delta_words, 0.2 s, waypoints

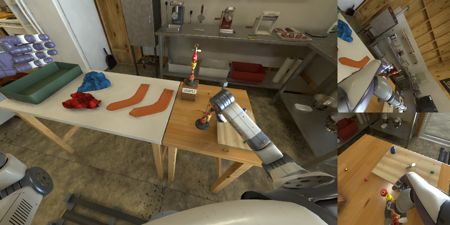R 254 516 477, -30 81 50, 93 37 -5, 20, tips 15 21 124, 16 70 125, 6 43 74, -10 40 66, -22 39 59. L -293 88 283, 97 -7 23, 22 -20 -96, 96, tips 15 12 123, 21 -106 124, 4 -106 125, -13 -107 122, -28 -104 102. Camera 1387, 0 73 69, 100 0 0

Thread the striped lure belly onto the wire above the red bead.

R down 1 tipaway 0 open 1t500501500i499502501m500500501r500500501l501500500 L right 0
